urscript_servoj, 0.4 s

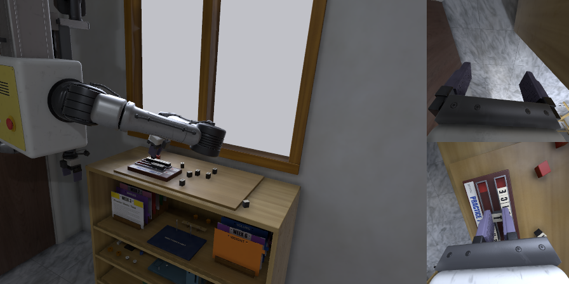R joints 68 44 -83 118 81 -67 -24, 429 -96 899, -3 42 -91, 100 9 1, 19. L joints -18 45 -12 120 36 -87 29, 278 352 694, 0 0 -100, 0 -100 0, 94. Torso joints 315. Base. Camera -394 -975 1326, 79 54 -29, 58 -81 6
servoj([1.1835, 0.7647, -1.4504, 2.0592, 1.4170, -1.1658, -0.4137]) # right
rq_move(204) # right
servoj([-0.3131, 0.7855, -0.2171, 2.0979, 0.6329, -1.5242, 0.5104]) # left
rq_move(0) # left
set_torso([0.315])
set_base([0.000, 0.000, 0.0000])

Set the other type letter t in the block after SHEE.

servoj([1.1391, 0.7486, -1.4788, 2.1051, 1.3599, -1.1512, -0.3949]) # right
rq_move(255) # right
set_base([0.000, 0.000, 0.0001])
